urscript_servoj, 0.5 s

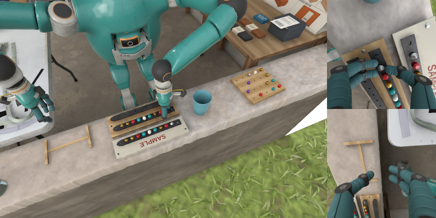R joints 90 117 -62 126 106 -77 -146, 381 -398 123, -1 1 -100, -100 0 1, 33, tips 0 -25 145, 12 24 146, -12 24 147. L joints 127 45 -99 102 -83 68 57, 478 34 26, 0 1 -100, 91 -42 0, 14, tips 0 16 129, 12 -15 131, -12 -15 131. Torso joints 334. Base. Camera 901 -101 679, -55 16 -82, 36 93 -5
servoj([1.5668, 2.0462, -1.0835, 2.2004, 1.8563, -1.3481, -2.5483]) # right
rq_move(189) # right
set_thumb([0.000, -0.025, 0.145]) # right
set_index([0.012, 0.024, 0.146]) # right
set_middle([-0.012, 0.024, 0.147]) # right
servoj([2.2084, 0.7907, -1.7341, 1.7882, -1.4471, 1.1931, 0.9906]) # left
rq_move(227) # left
set_thumb([0.000, 0.016, 0.129]) # left
set_index([0.012, -0.015, 0.131]) # left
set_middle([-0.012, -0.015, 0.131]) # left
set_torso([0.334])
set_base([0.000, 0.000, 0.0000])

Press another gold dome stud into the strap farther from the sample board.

set_thumb([0.000, -0.026, 0.145]) # right
servoj([2.2347, 0.8136, -1.7140, 1.8009, -1.4173, 1.2220, 0.9804]) # left
rq_move(226) # left
set_thumb([0.000, 0.016, 0.130]) # left
set_index([0.012, -0.016, 0.131]) # left
set_middle([-0.012, -0.015, 0.130]) # left
set_base([0.000, 0.000, -0.0001])
